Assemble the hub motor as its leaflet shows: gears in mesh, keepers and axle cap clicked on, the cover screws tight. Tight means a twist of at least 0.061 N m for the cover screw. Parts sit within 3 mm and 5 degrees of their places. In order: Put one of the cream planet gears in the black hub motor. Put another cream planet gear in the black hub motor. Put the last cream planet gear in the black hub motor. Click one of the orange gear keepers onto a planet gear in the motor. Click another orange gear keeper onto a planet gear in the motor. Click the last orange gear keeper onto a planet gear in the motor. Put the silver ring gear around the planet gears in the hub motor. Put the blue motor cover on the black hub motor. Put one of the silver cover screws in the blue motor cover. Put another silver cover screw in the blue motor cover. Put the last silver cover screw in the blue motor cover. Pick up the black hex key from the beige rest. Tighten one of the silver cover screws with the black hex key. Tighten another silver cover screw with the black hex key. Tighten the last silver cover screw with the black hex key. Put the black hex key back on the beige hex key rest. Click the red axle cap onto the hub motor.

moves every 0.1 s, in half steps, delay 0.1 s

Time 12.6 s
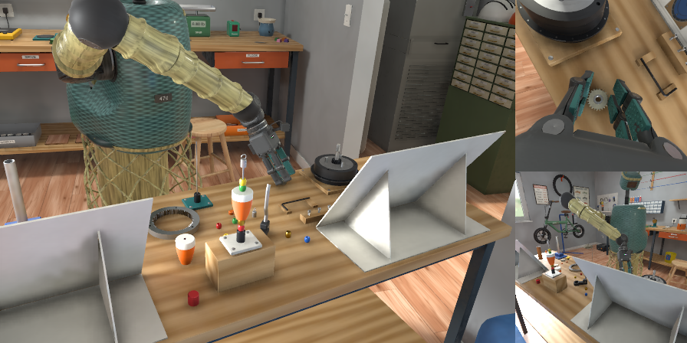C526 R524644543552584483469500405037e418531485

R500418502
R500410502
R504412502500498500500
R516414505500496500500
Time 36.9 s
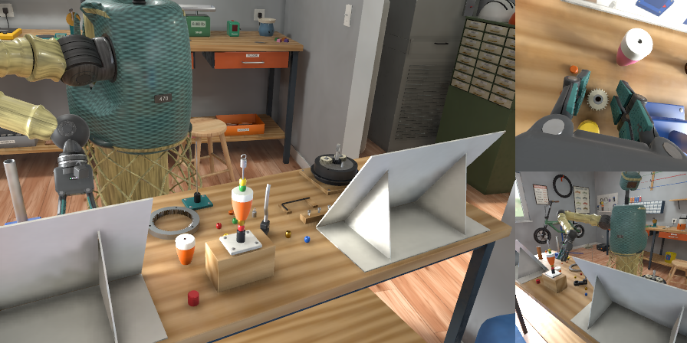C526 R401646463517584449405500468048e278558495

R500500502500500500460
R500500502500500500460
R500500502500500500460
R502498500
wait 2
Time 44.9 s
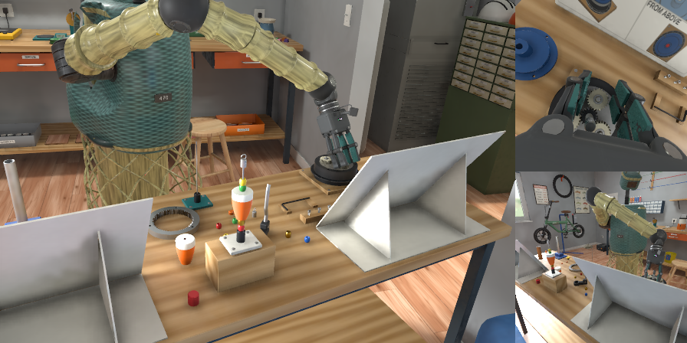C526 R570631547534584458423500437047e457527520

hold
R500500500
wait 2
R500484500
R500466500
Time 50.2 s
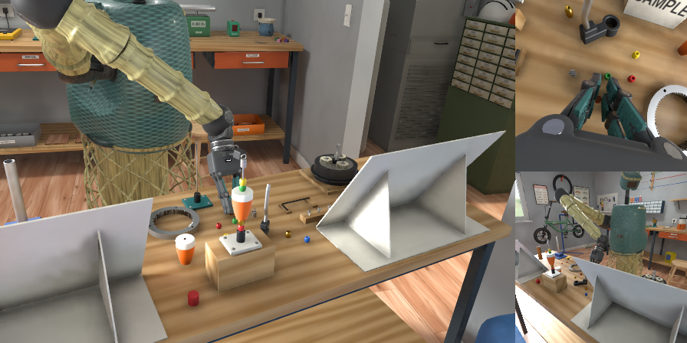C526 R488646496521584450408500461013e394522480

R513440509500492500500
R526430518500484500500
R549442534500470500500
R572460548500456500500
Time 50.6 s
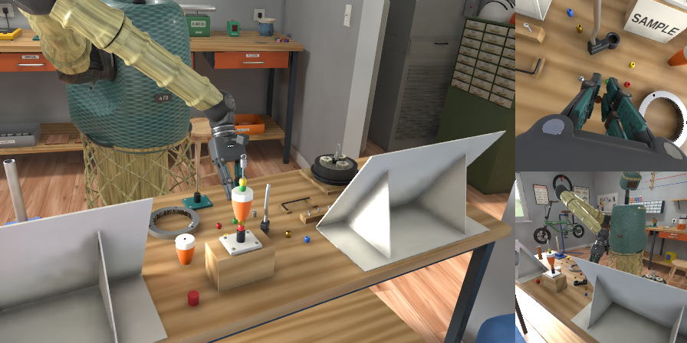C526 R491634498525584451411500455013e390514483

R587472557500448500500
R595476562500442500500
R596478566500438500500
R598476566502438498500
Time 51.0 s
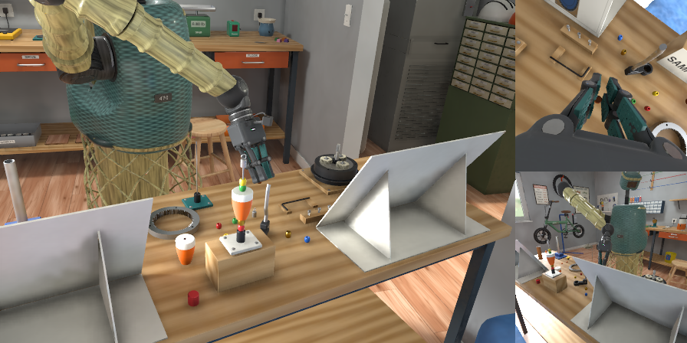C526 R509627510540584463433499425013e397511487

R598476566502440498500
R596476566500440498500
R594476565500440498500e545520508
R591476563502442498500e544536500
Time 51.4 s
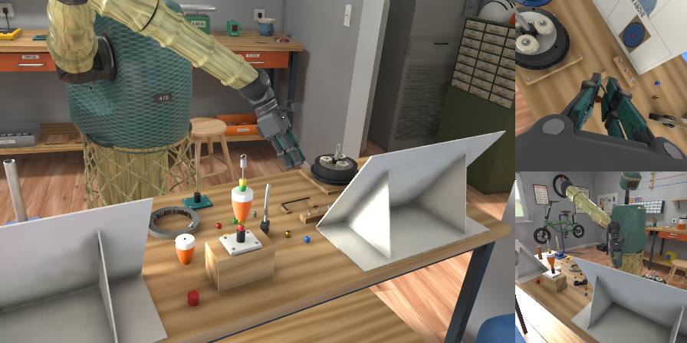C526 R528622522551584482468499405013e407511491

R589478561502442498500e548552494
R587480559500444498500e549572486
R585480557500446498500
R581482556502448500500
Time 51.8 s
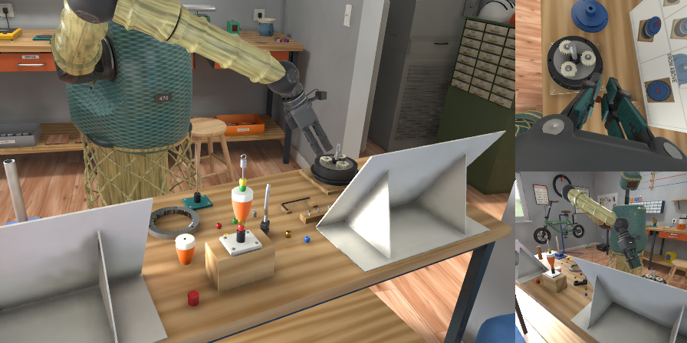C526 R551616537553584508517499401013e418521490

R570488548502456500500
R560498541502464498500
R543516531500474498500
R523540516500484498500
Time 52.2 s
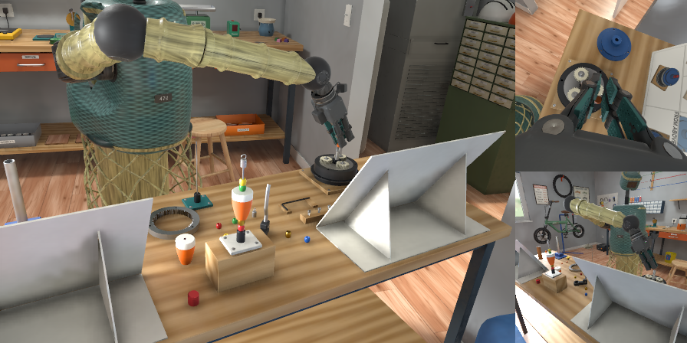C526 R566614548547584527549500413013e430540489

R511544507
R504532502500498500500
R500516502
R498506502500500500500
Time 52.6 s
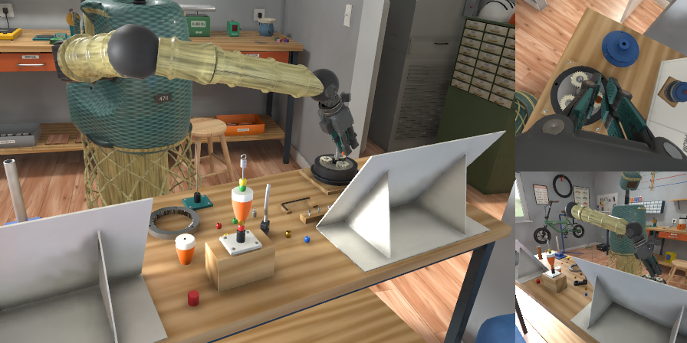C526 R570622550545584530556500417013e435548490

R498500500
hold
hold
R500506500
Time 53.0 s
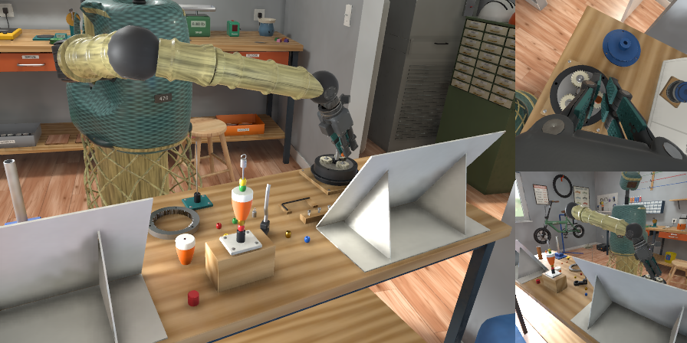C526 R570622550545584530556500417013e435548490

R500514500
R502516500
R502514500
R500512500
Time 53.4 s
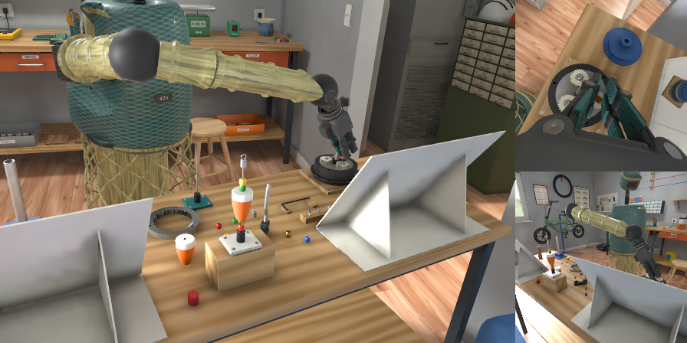C526 R570624550545584530556500417013e435550489

R498510500
R500510500
R500510500
R500508502
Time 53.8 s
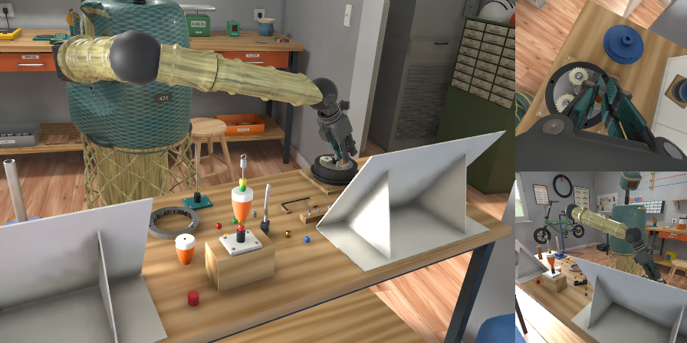C526 R570627550545584530556500417013e436551489

R500510500
R500508500
R498510500
hold
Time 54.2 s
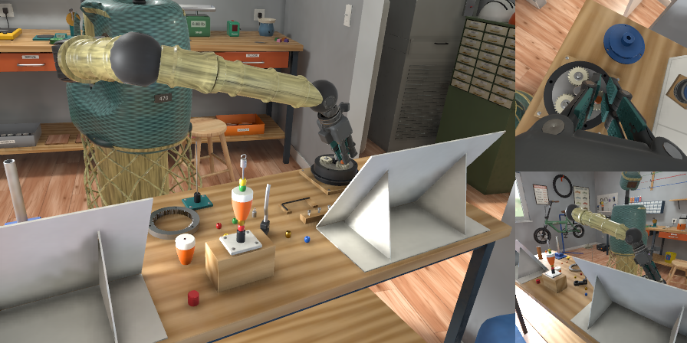C526 R570628550545584530556500417013e436552489

hold
R500508500
R500504500
R500500500
R500498500
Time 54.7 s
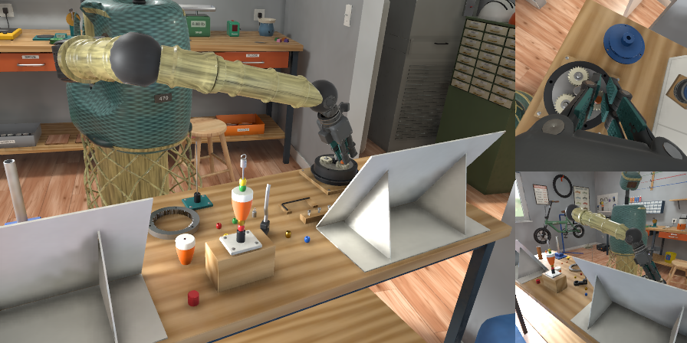C526 R570628550545584530556500417013e436552489

R498496500
hold
hold
R500498500
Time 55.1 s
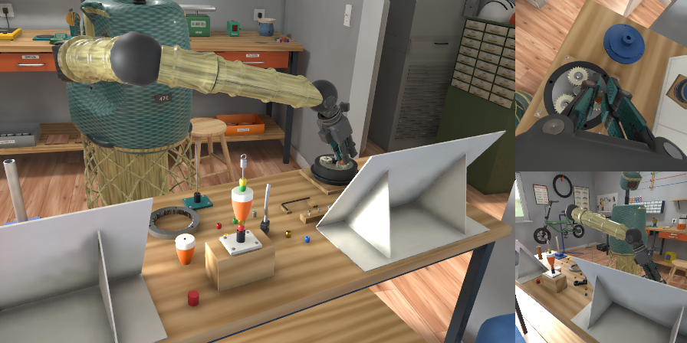C526 R570628550545584530555500417013e436552489

R500500500500500500515
R498500500500500500505
hold
hold
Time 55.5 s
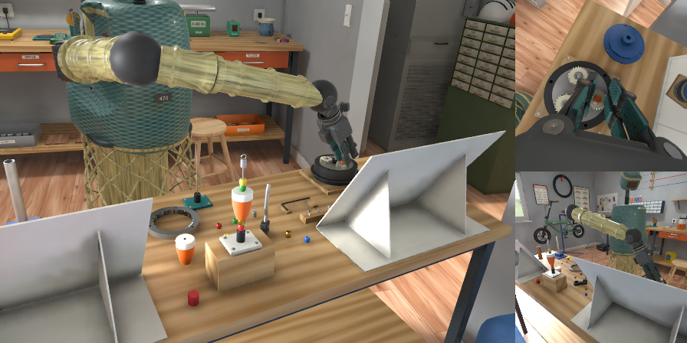C526 R570628550545584530555500417018e436552489

hold
hold
R500484500
R500468500
R500454500
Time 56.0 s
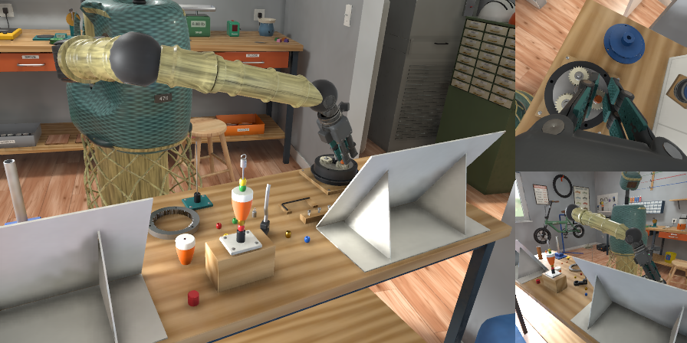C526 R570627550545584530556500417018e435551489

R500444502
R498432498
R492428495500502500504e484458501
R475446484500508500500
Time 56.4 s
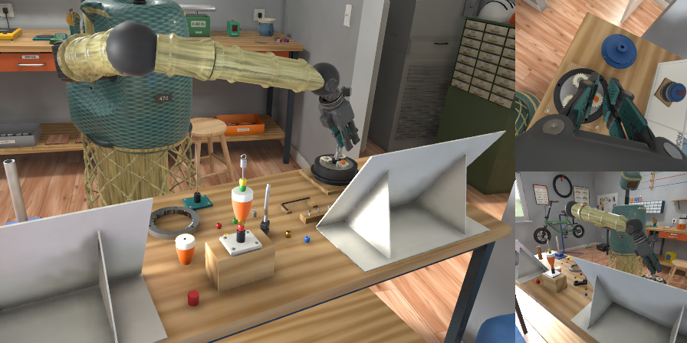C526 R570617550545584530556500417018e434545489

R454468472500516500500
R428488454500524500500
R409494443500530500500
R401498440500534500500
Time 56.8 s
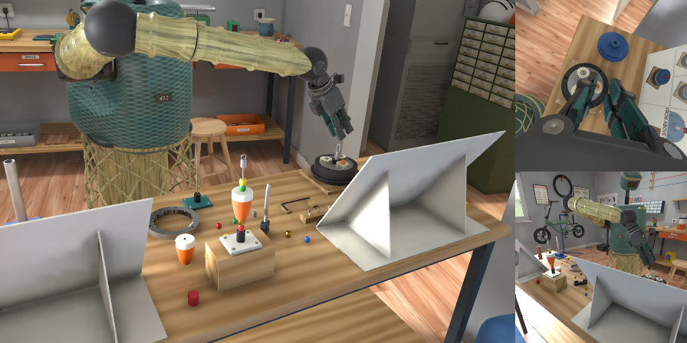C526 R560607543549584524545500411022e422534486

R401500438500534500500
R400502436500534502500
R400500436502534502505
R398500436500534502500
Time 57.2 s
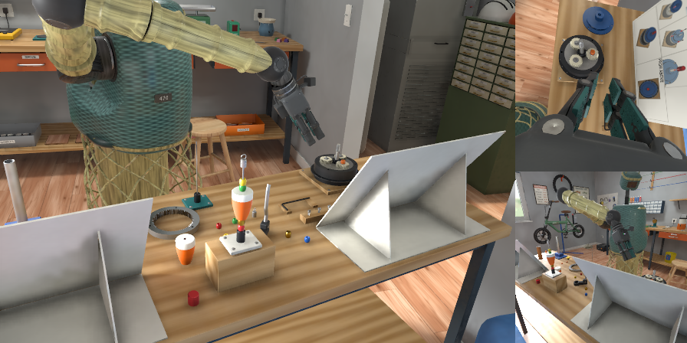C526 R537607530554583511520500402022e400520483

R398500436500534502500
R400500436500534502500
R400500434500534502500
R400500434498534502500
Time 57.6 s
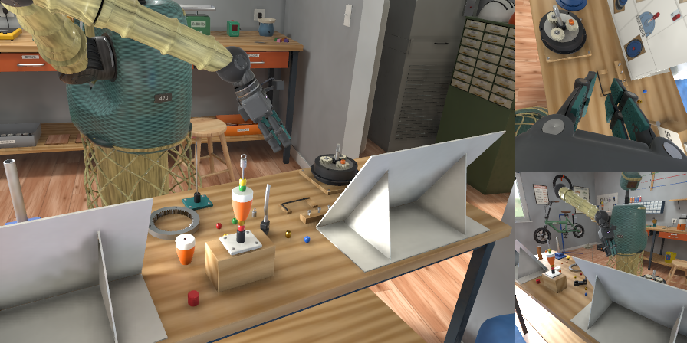C526 R517607518555583499497501400027e378511482

R398500434498534502500
R398500436500534502500
R400500436500536504504
R400500434498536504500
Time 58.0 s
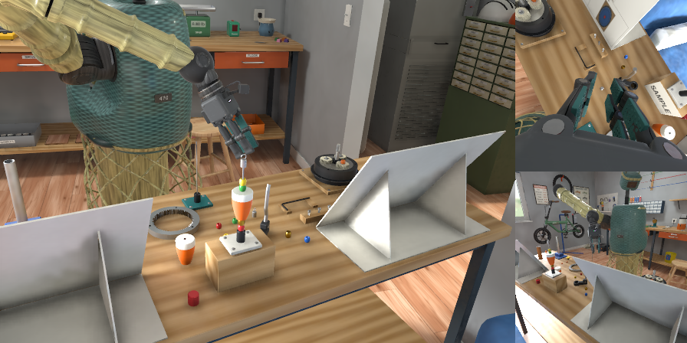C526 R491606503553583484469501405027e356509482

R400500434498536502500
R398500434500534502500
R396500434500534502500
R398500434498536502500
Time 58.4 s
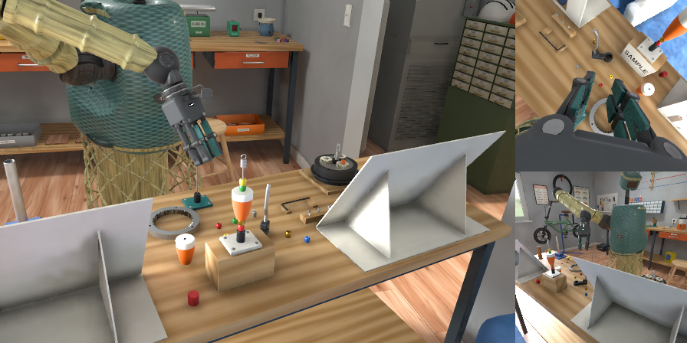C526 R469607489547584471445501416031e334511484

R398500434498536502500
R398500434498536502500e411536517
R398500434500536504505e411542517
R398500434500536504500
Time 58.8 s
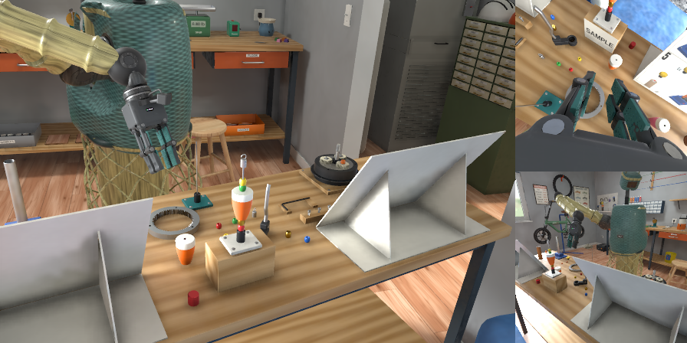C526 R446607476538583459425501434031e311518488

R402504436498534502500
R415518445498530502497
R432534455498524504500
R455552470498516504500
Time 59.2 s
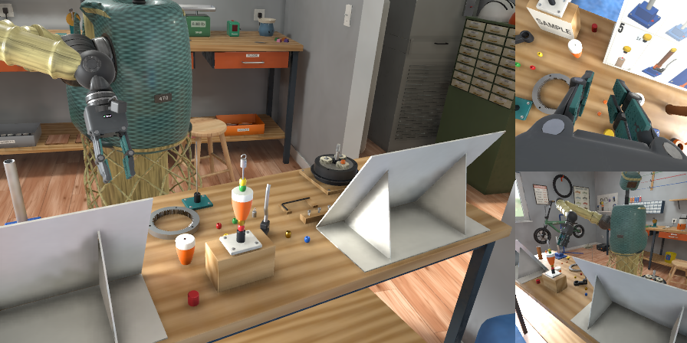C526 R425609463527584452411502454034e293529493

R474566482500510502500
R487572491500506502500
R494572497
R498568500
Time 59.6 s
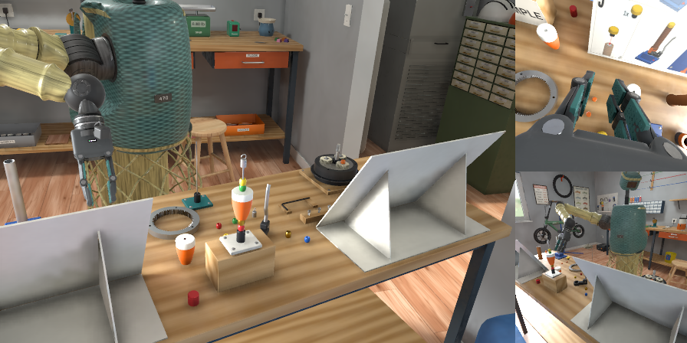C526 R418622459521584450408501461033e291536492

R502560500
R504544500
R502526502
R500510502
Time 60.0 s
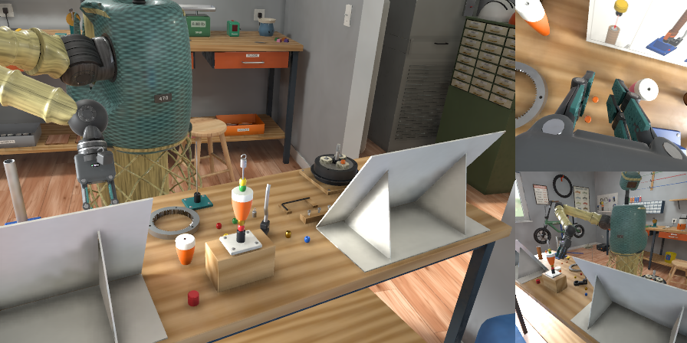C526 R418635458521584450408500462033e295539488

R500502502
hold
hold
R500510500500500500493
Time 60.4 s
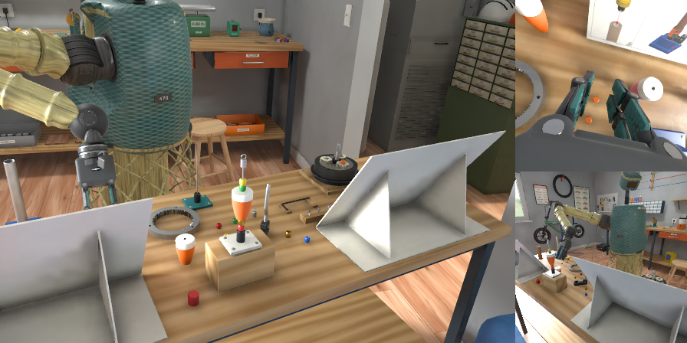C526 R418637458521584450408500462033e296539487

R500524500500500500488
R500532500
R500534500
R500526502
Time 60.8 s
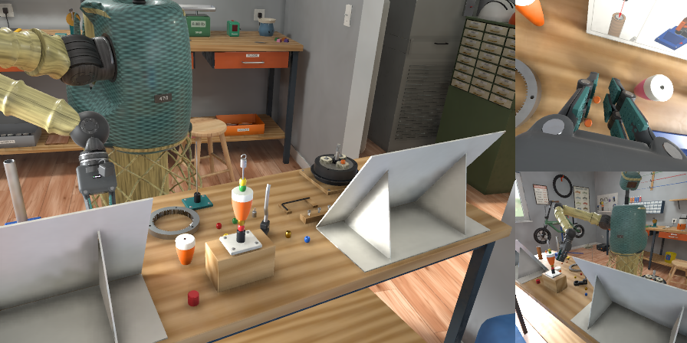C526 R417642458521584450408500462021e297541486

R500520502
R500512500
R500510500
hold
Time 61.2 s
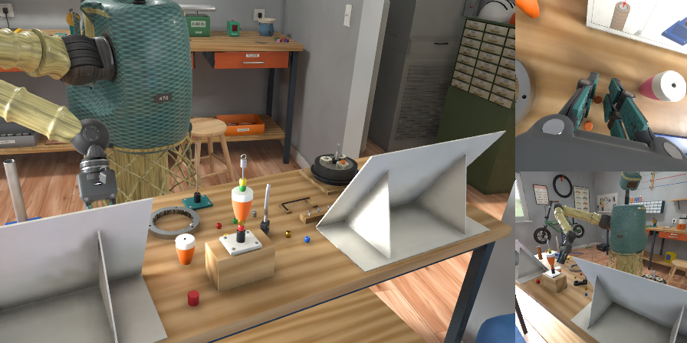C526 R417646458521584450408500462021e299542485

R500508500500500500500
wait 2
R500504500
R500500500500500500490
R500500500500500500490
R500500500500500500490
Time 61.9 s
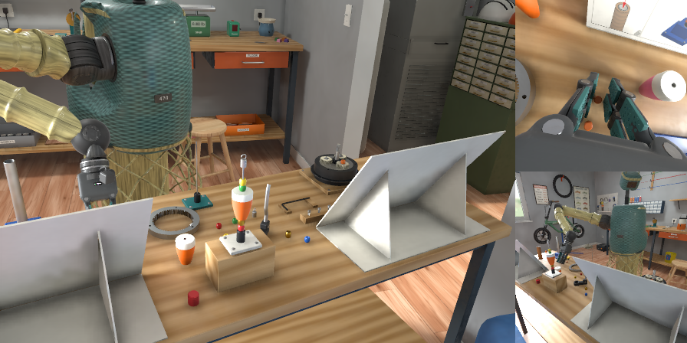C526 R417646458521584450408500462021e299542485

R502498502500500500493
R502498502500500500493
R500500502500500500493
R500500500
